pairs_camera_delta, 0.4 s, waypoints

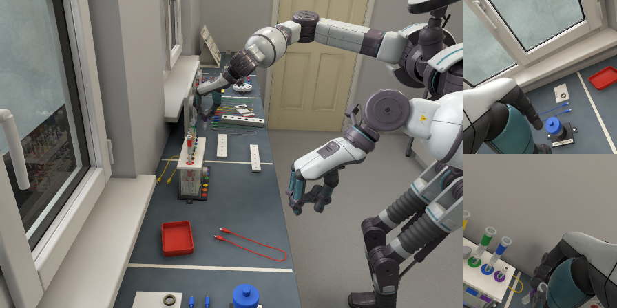R -102 -160 1439, -14 83 53, -99 -16 -1, 4, tips 22 44 153, 33 68 154, 8 69 154. L 169 114 787, -4 88 47, 96 -9 26, 15, tips 22 -34 153, 23 -83 155, 9 -54 93. Base. Camera 777, 4 -88 -48

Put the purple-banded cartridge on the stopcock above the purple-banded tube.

R: position x=-28 y=-12 z=-72 rotation rx=+0.0 ry=+0.4 rz=+0.2 grip=-4 thumb thumb_x=+1 thumb_y=+11 thumb_z=-4 index index_x=-1 index_y=-4 index_z=-2 middle middle_x=+0 middle_y=-6 middle_z=-3 | L: position x=+0 y=+1 z=+0 rotation rx=+0.1 ry=+0.0 rz=+0.0 grip=-1 thumb thumb_x=+0 thumb_y=+0 thumb_z=+0 index index_x=+0 index_y=+0 index_z=+0 middle middle_x=+0 middle_y=+0 middle_z=+0 | base forward=+0 left=+0 turn_left=+0.0
